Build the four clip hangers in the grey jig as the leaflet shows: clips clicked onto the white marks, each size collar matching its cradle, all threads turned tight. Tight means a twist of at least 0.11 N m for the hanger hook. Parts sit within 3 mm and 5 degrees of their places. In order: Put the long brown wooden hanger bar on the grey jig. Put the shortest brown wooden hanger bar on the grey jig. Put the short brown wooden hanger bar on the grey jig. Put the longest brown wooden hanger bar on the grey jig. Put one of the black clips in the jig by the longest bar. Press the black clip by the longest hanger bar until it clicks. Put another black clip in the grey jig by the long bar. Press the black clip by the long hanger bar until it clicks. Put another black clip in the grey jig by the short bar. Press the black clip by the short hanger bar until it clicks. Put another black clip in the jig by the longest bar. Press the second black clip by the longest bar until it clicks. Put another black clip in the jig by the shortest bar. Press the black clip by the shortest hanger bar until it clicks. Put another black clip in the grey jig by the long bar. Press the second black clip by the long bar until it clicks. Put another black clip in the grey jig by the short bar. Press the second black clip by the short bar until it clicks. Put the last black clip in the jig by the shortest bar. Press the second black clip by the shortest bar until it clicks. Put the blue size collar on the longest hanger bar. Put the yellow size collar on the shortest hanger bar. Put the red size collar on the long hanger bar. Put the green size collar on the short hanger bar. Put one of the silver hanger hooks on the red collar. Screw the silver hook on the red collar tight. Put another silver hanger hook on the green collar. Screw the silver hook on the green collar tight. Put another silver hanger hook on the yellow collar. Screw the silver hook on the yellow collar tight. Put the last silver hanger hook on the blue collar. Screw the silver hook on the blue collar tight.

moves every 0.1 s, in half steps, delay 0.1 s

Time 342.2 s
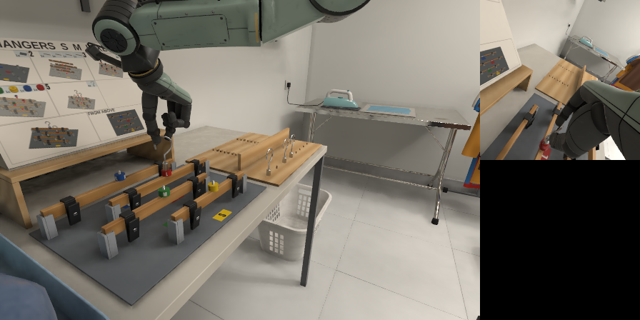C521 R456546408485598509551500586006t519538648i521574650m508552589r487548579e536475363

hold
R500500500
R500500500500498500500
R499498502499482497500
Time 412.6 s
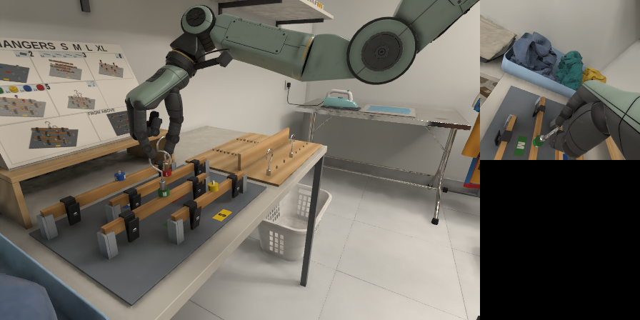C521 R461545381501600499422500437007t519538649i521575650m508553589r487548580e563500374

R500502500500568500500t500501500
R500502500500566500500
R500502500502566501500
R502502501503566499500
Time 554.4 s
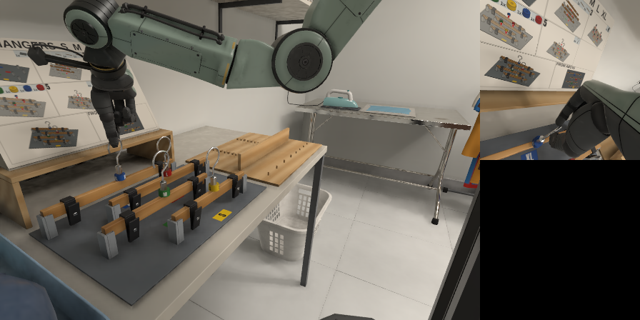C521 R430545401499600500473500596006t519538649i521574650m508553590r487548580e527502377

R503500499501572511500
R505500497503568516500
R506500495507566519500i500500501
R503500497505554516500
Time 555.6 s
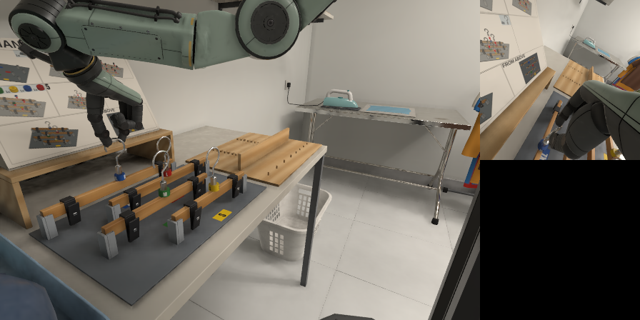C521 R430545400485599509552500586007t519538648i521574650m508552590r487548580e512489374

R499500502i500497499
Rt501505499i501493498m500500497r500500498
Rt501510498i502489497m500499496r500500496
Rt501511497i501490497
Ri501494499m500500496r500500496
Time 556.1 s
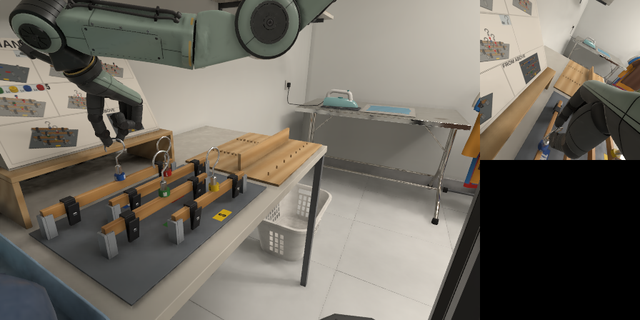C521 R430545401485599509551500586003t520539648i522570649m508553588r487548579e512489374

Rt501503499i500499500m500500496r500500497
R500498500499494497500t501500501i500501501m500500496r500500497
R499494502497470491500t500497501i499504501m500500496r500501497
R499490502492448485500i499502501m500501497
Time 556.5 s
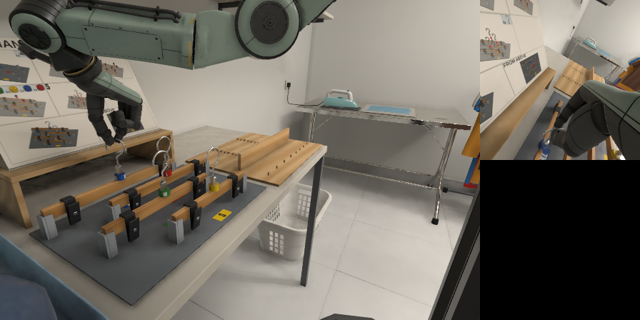C521 R430545401486599508550500587000t520544647i522566648m508552583r487549573e512489374

R497488501493436481500t500498501i500503501m500501500r500501500
R497488501495432482500t500496501i499506501m500500508r500499507
R497488501500430487500r500499507
R500492500501452496500m500500506r500499506
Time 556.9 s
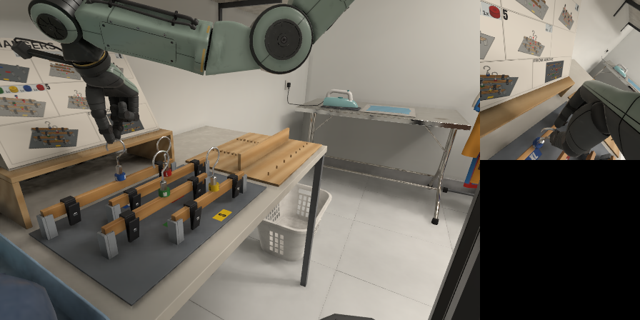C521 R430543401498600500506500600002t520541648i522571650m508553583r487549574e518495375

R502498501500482500500m500500503
R500500500
hold
R500500500500494500500
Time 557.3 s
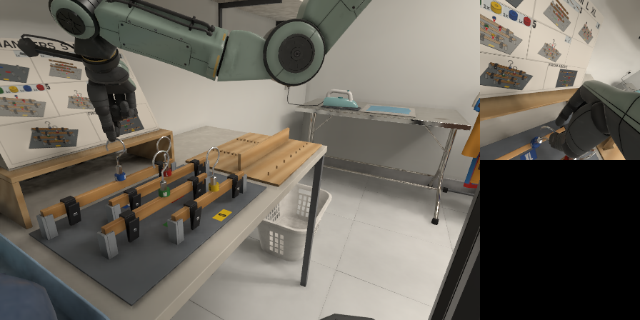C521 R430542401500600500485500599006t520539648i521574650m508552589r487548579e523499376

R500496500500476500500
R499492502500456500500
R499492502500438500500
R500494500500428500500
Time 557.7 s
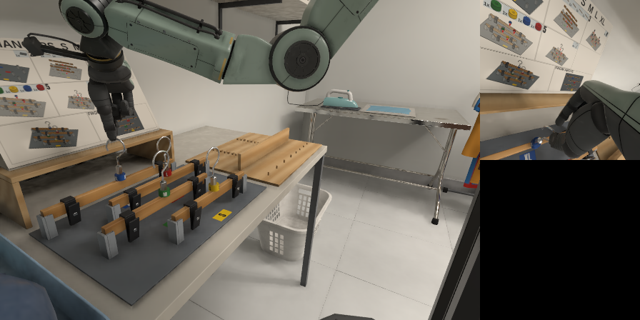C521 R429541401500600500472500596006t520538648i521574650m508552590r487548580e527502377

R500496500499428502500
R500498500499428502500
R500500500499430502500
R500500500499432502500
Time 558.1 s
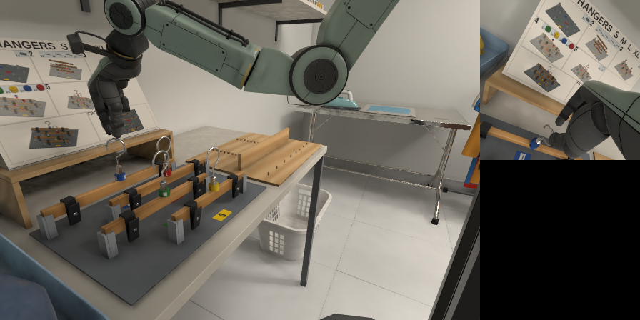C521 R429540401501600501422500563006t520538648i521574650m508552590r487548580e537508382

R500500500497432501500
R500502500498432499500
R499500502498432499500
R499500502497432501500
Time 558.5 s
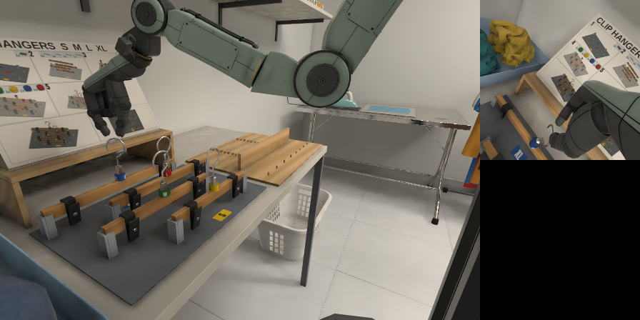C521 R429540401500600501401500516006t520538648i521574650m508552590r487548580e540510387

R500500500497430501500
R500500500498428499500
R500500500498426499500
R498500499498426499500
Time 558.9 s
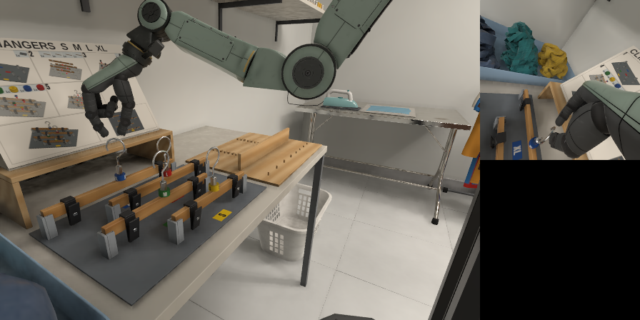C521 R429540401500600501407500463006t520538648i521574650m508552590r487548580e535506394

R498498499499426497500
R500498500499422497500
R500500500499422497500
R500508500499432497500
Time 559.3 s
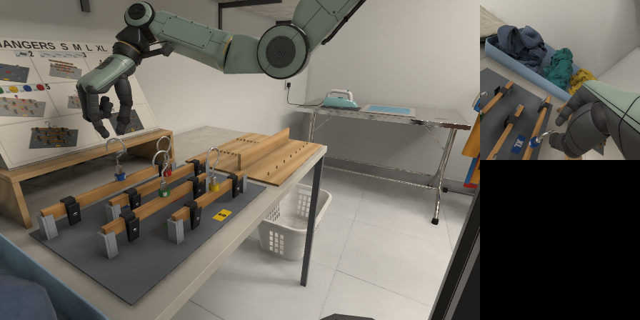C521 R429540401499600501442501418006t520538648i521574650m508552590r487548580e523497401

R501518498499444497500
R503520499498480499500
R502514501498518499500
R502510501500546500500
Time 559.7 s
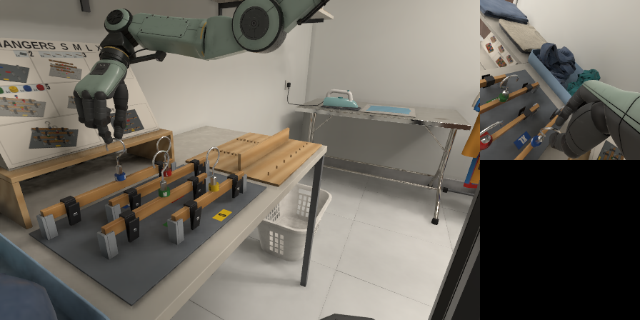C521 R429544401500600500476500403006t520538648i521574650m508552590r487548580e513486404

R500502500500562500500
R503502499500570500500
R500502500500574500500
R500502500500576500500
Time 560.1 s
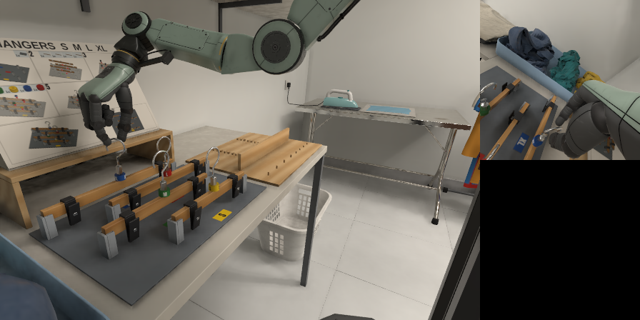C521 R429545401500600500438500422006t520538648i521574650m508552590r487548580e525498400

R500500500501574503500
R501500498501572503500
R501500498502570501500
R500502500502568501500
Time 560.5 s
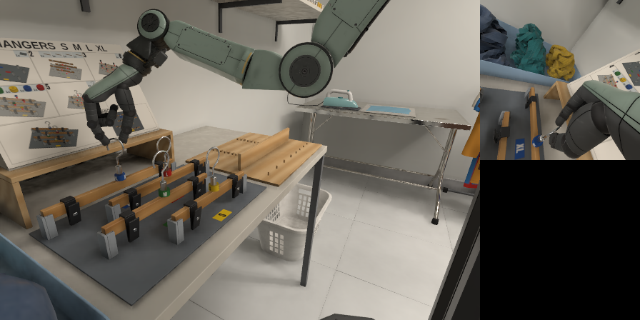C521 R429545401500600500405500467006t519538648i521575650m508552590r487548580e537507393

R500502500502566501500
R500500500502566501500t500500501
R500500500500566500500
R500502500500566500500
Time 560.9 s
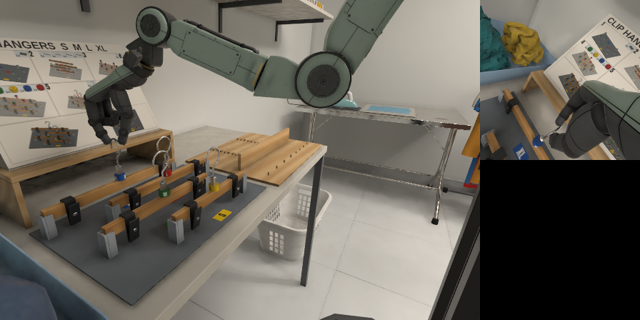C521 R429545401500600500402500518007t519538649i521575650m508552590r487548580e542510387

R501502498503566499500i500499500
R501500498503568499500
R500500500503570499500t500501499
R500502500503572499500
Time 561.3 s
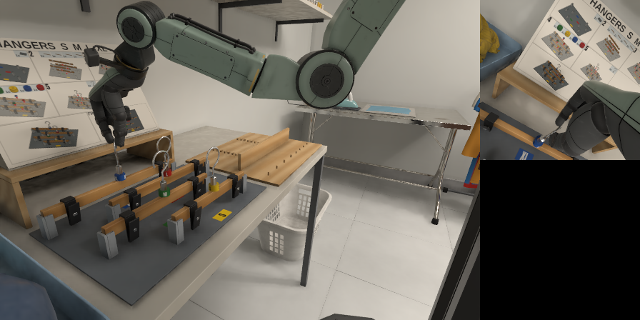C521 R429545401499600499423500564007t519537649i521574650m508552590r487548580e539509382

R498500499501572498500
R498500499501574498500
R500500500501578498500t501501500
R503500499502578501500
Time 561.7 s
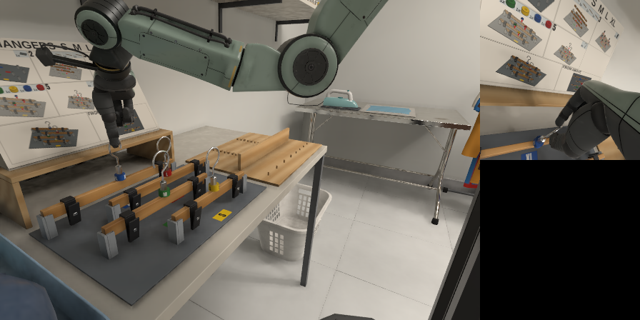C521 R429545401499600499469500595006t519538649i521574650m508552590r487548580e528503377

R503500497501576509500
R503500497501572515500
R505498497505568518500
R505498497507558517500
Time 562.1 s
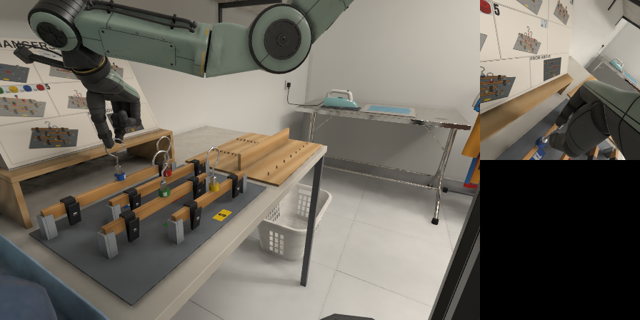C521 R429546401492600502526500597006t519538649i521574650m508552590r487548580e516493375

R503500497505534510500i500500499
hold
Rt501501500i500501500
hold
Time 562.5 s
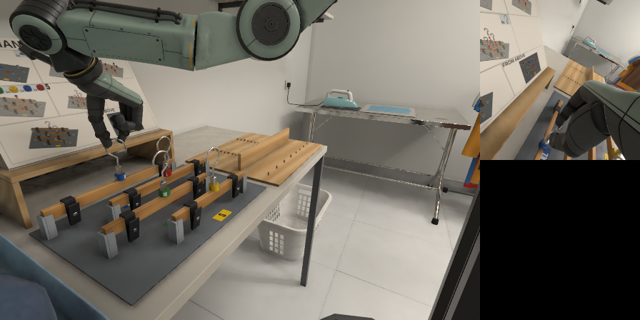C521 R430546400485598509552500586006t519538649i521574650m508552590r487548580e512489373

hold
R499498502499496497500
R497494503497474491500
R497490503493450483500t501500499
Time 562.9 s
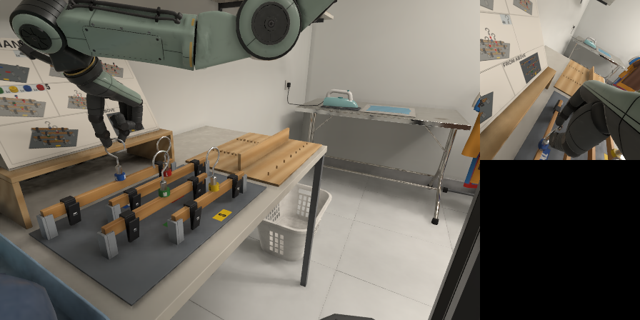C521 R430545400486599508550500586006t520538649i521575650m508552590r487548580e512489374

R497488503493436481500
R497488503495432482500t500499500
R497488501498428487500
R498488499500424494500
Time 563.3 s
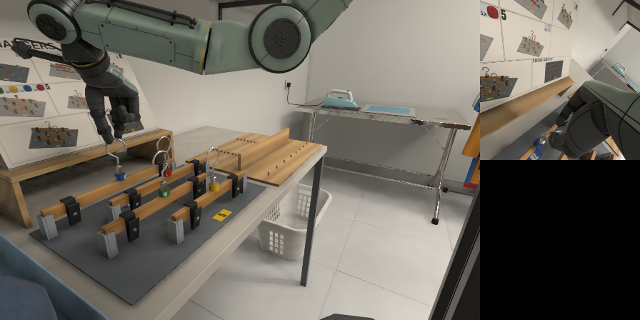C521 R429543401498600500508500600006t520538648i521575650m508552590r487548580e518495375

R502490501500424500500t499500500
R502490501499424502500
R502494501499424502500
R500498500499426502500
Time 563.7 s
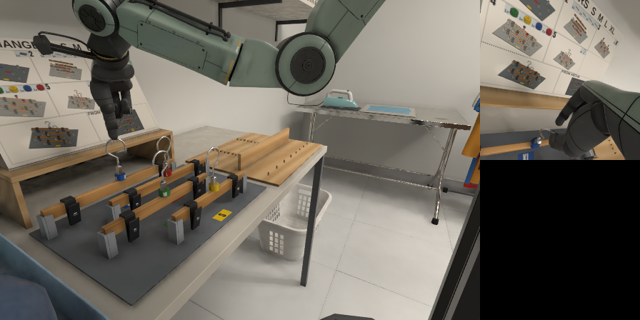C521 R429540401501600500452501587007t519538648i521575650m508552590r487548580e531505378

R500500500499428502500
R500500500499430502500
R499502502499432502500
R499502502497432501500
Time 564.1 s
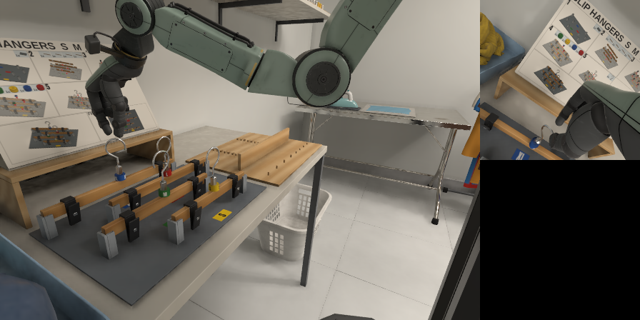C521 R429540401501600501413500549007t519538648i521575650m508552590r487548580e539509383

R500500500498432499500
R500500500498434499500
R500500500497432501500
R500502500496430499500
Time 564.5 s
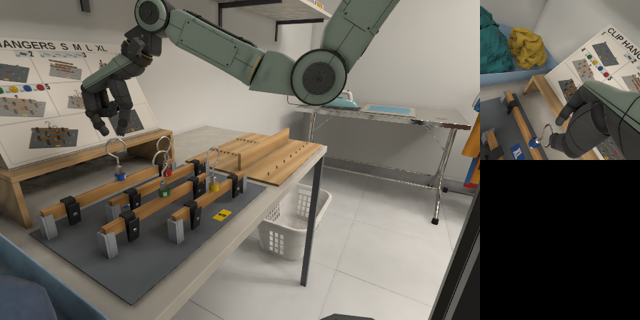C521 R429540401500600501400500499007t519538648i521575650m508552590r487548580e539509389

R499500502496428499500
R500500500498426499500
R500500500498426499500
R500500500497426497500
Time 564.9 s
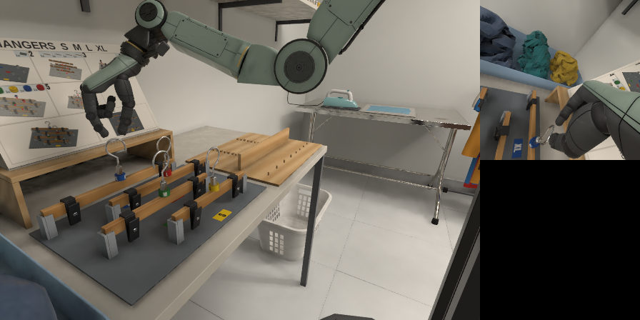C521 R429540401500600501416500446007t519538648i521575650m508552590r487548580e532504396

R500500500497424497500
R500502500498428499500
R500510500498436499500
R501518498499450497500
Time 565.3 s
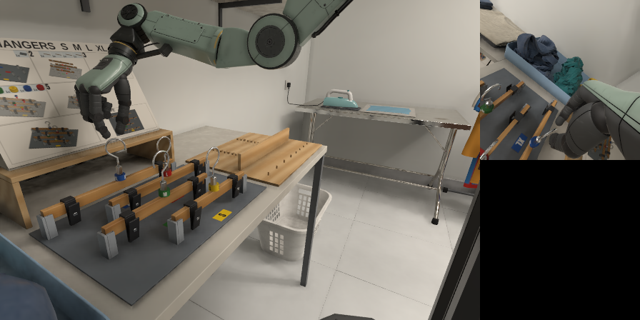C521 R429541401499600500457500410007t519538648i521575650m508552590r487548580e519492403

R501518498501486498500
R503516499500522500500
R504510501500548500500
R502502501500562500500
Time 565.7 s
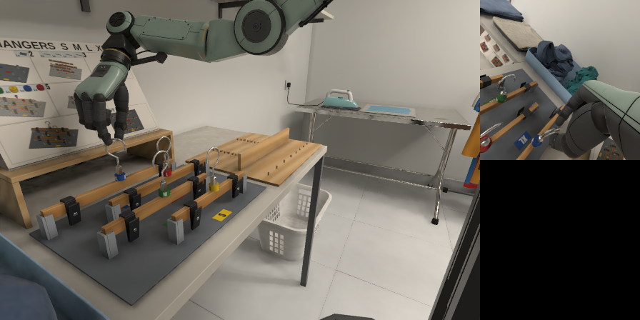C521 R429545401500600500470500405007t519538648i521575650m508552590r487548580e515488404

R500500500500570500500
R500502500500576500500
R500502500500576500500
R501502498502572501500i500499500
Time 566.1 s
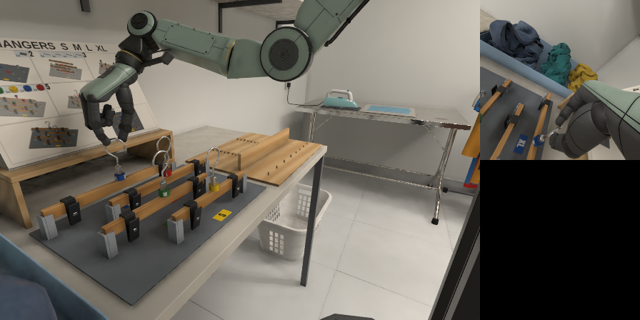C521 R429545401501600500426500433007t519538648i521575650m508552590r487548580e528501399

R501502498502570501500t501501500
R500502500502570501500
R500502500502568501500
R500502500502568501500
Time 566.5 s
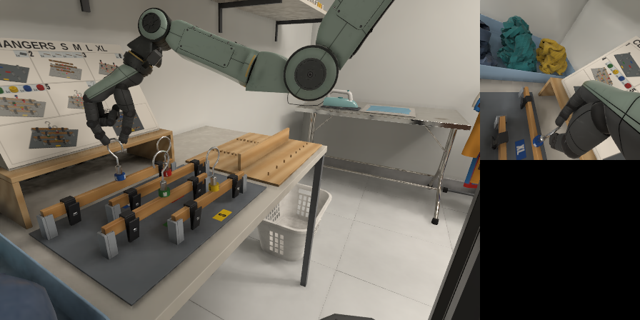C521 R429545401501600499402501481007t519538648i521575650m508552590r487548580e538508391

R500502500502566501500
R500502500502566501500t501500501
R500502500502566501500
R500502500503566499500i499499500
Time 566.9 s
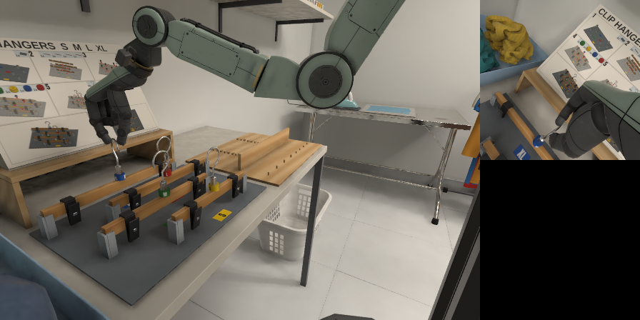C521 R429545401500600499405500532006t520538649i521574650m508552590r487548580e542511385

R500502500503568499500
R500500500503570499500t500501499
R501500498501572498500
R501500498501572498500
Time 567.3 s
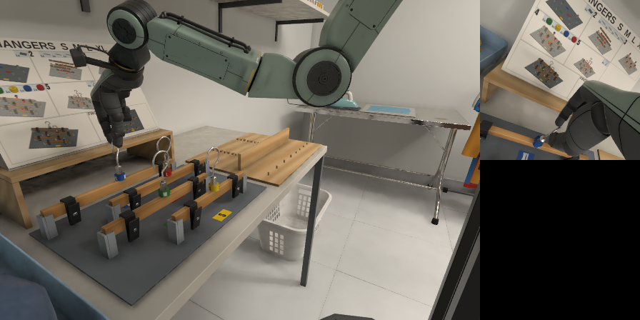C521 R429545401500600499434500575006t520538649i521574650m508552590r487548580e537508380

R500500500501576498500i499500500
R500500500501578498500
R501500498501578503500i499501500
R503500499501574509500
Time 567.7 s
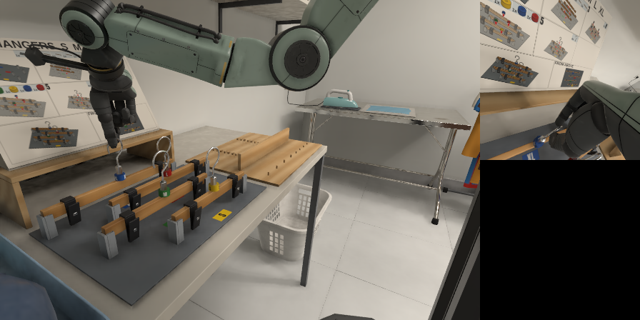C521 R429546401499600499485501599006t520538649i521574650m508552590r487548580e524500376

R504500499504570514500
R505500497507568519500
R503498497507556517500t500501500
R501498498503530509500
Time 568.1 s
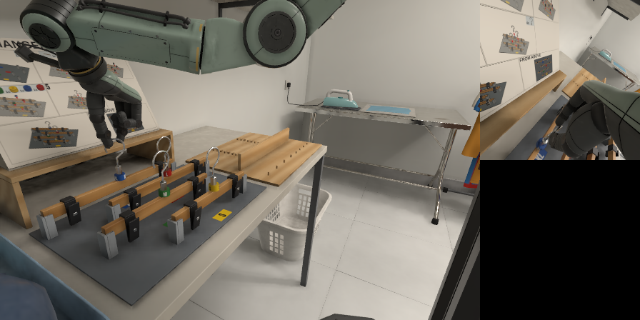C521 R430546401488599506539500592007t519538649i521575650m508552590r487548580e514491374

R500500500499510502500
hold
hold
R502494501497472491500
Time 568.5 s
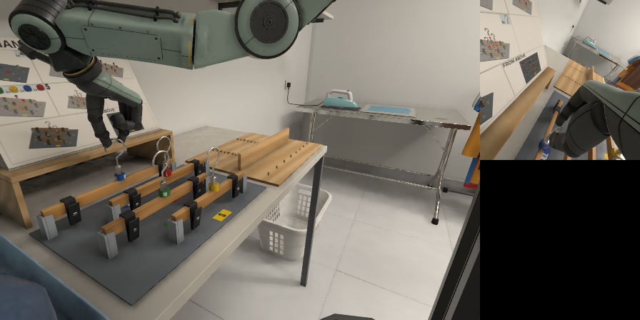C521 R430546401485598509552500586007t519538649i521575650m508552590r487548580e512489374

R499490502493444483500i500499499
R499488504493434481500
R497488503496432480500
R497488501499428485500t500499500i500501501
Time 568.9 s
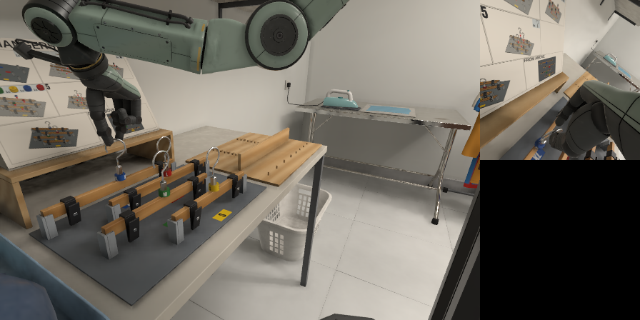C521 R430544401494600501520500598005t519538649i521574650m508552590r487548580e517494375

R498488499500424494500
R502488501500424500500
R502490501499424502500
R502494501499424502500
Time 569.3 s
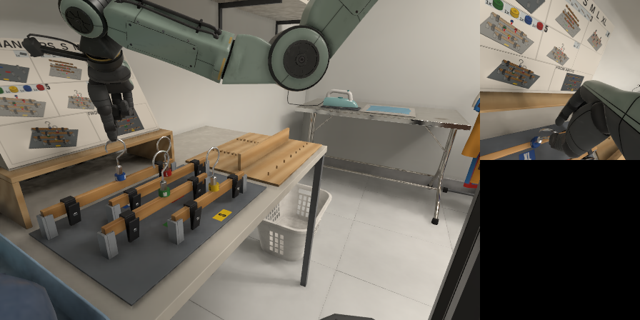C521 R429541401501600500464501593007t519538649i521575651m508552590r487548580e528503377

R499498502499426502500
R500500500499430502500
R500500500497430501500
R500500500497430501500
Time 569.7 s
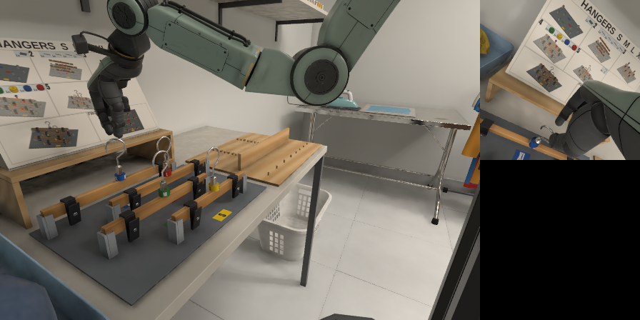C521 R430540401501600501420500560007t519538649i521575651m508552590r487548580e538509382

R499500502497432501500
R499502502497434501500
R500502500497434501500
R500500500498432499500
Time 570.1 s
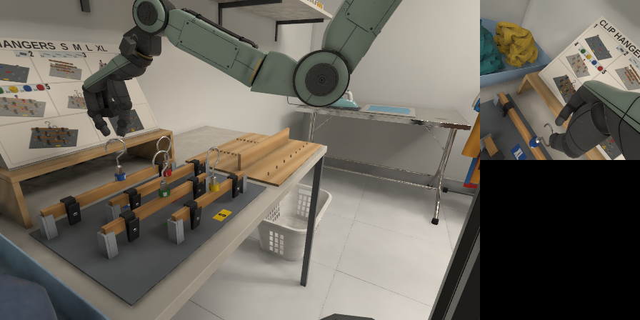C521 R429540401500600501401500511007t519538649i521575651m508552590r487548580e540510388

R500500500498430499500
R500500500496428499500
R500502500496424499500
R500500500498422499500
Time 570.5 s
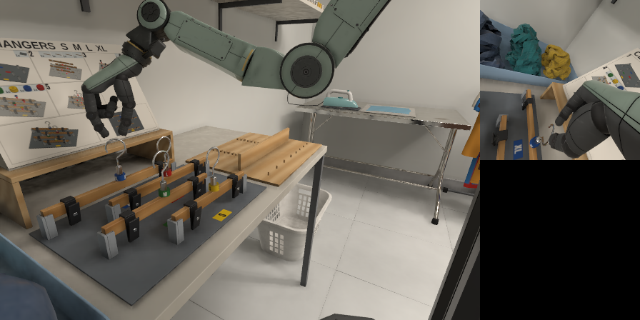C521 R430540401500600501409501459007t519538649i521575651m508552590r487548580e535506394

R500500500498422499500
R500498500497424497500
R500502500499428497500
R500512500499438497500
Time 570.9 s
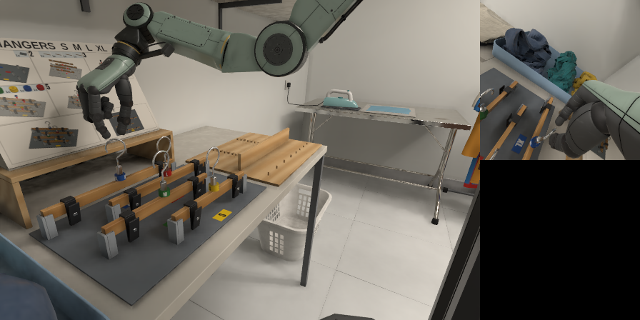C521 R429540401500600501447500415007t519538649i521575651m508552590r487548580e522495401

R501518498499454497500
R500518500498490499500
R502514501500524500500
R504510501500550500500
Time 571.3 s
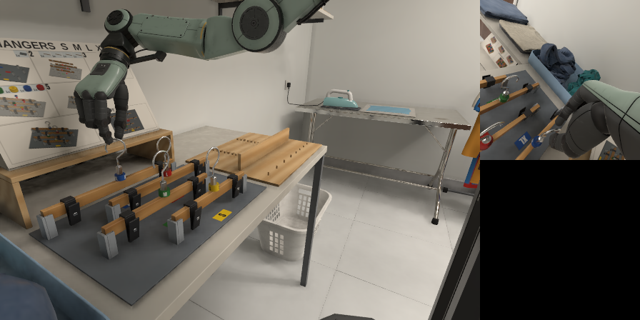C521 R429544401500600500476500403007t519538649i521575651m508552590r487548580e513486404

R502502501500564500500
R501502498500572500500
R499502497500576500500
R500502500502576501500t501501500
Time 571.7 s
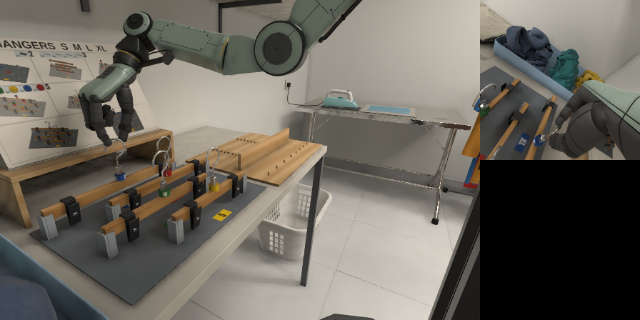C521 R429545401501600500436500423007t519537649i521575651m508552590r487548580e525498400

R500500500502572501500
R501500498501570503500i500499499
R500502500501568503500t501501500
R500502500502568501500
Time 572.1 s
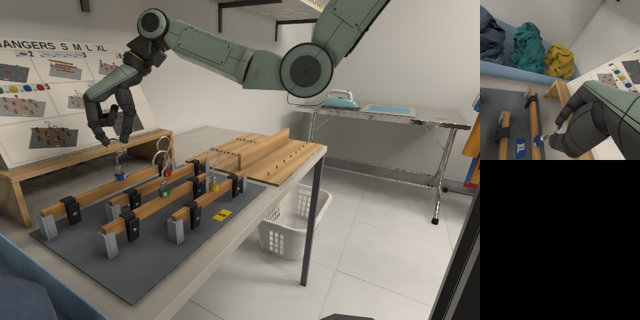C521 R429545401501600500407501463007t519537649i521575651m508552590r487548580e537507393

R500500500502568501500
R500500500502566501500i499499500
R502500501502566501500
R502502501501566498500
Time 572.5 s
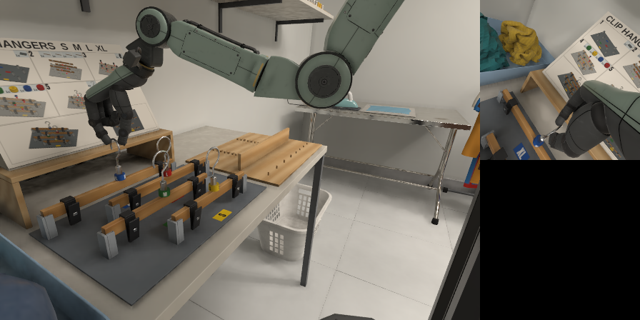C521 R429545401500600499401500514007t520538649i521575650m508552590r487548580e542511387

R500502500501566498500
R500500500503568499500
R500500500503568499500
R501500498503570499500t499500500
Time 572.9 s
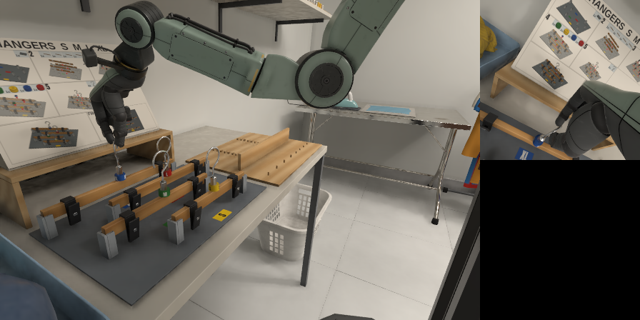C521 R430545401500600499425501566006t520538649i521574650m508552590r487548580e539509381

R499500497503574499500
R498500499500576500500
R500500500500578500500
R501500498501578503500t501500500
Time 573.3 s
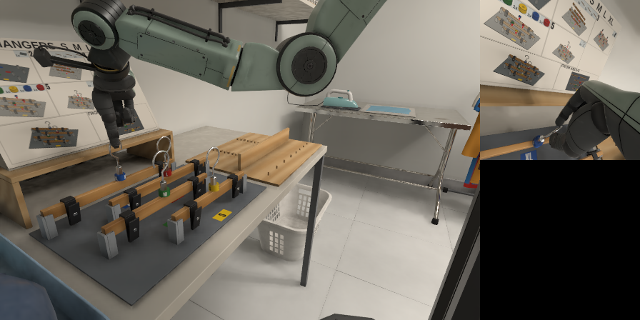C521 R430545401499600500471500596006t519538649i521574650m508552590r487548580e528503377

R503500499501574511500i499500500
R505500497503570516500
R506500495505566518500
R503500497505554516500i499500500
